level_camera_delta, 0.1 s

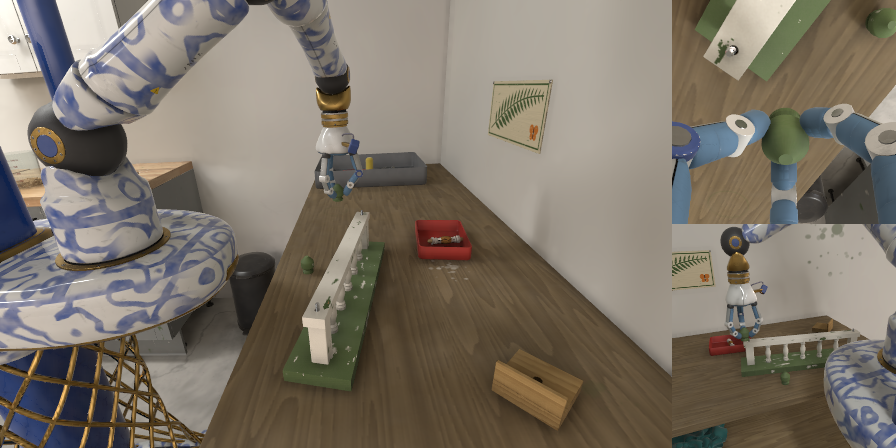R -8 229 772, -1 100 0, -100 -1 9, 24, tips 0 -19 145, 18 10 146, -18 10 146. Base. Camera 391, -2 38 93, 100 6 0

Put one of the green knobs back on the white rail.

R538505489500470500485t500511495i485492492m515492492 B500500500
